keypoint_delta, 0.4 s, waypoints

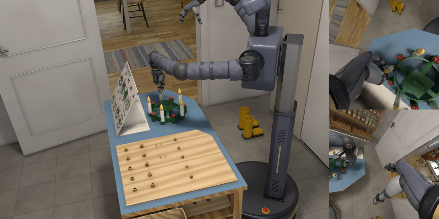R 104 680 2014, 0 100 0, -93 0 36, 96, tips 15 -12 123, 21 106 124, 4 106 125, -13 107 122, -28 104 102. L -109 1038 1861, -11 90 -42, -22 -44 -87, 12, tips 16 -33 124, 24 -60 125, 6 -59 125, -10 -43 56, -22 -42 51. Base. Camera 1161, -4 54 84, 100 8 0

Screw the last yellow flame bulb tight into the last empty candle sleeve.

R500500500 L536501469421504580440493539t501488496i499506498m500507497r500500500l500500500 B500500500
